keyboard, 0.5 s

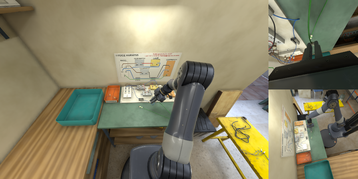R 151 624 477, -58 81 -7, 12 1 -99, 10. Base. Head 0 45. Camera 728, 0 71 71, 100 0 0

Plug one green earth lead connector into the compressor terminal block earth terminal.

> d51 r32 w10 i6 q26 l15 x10
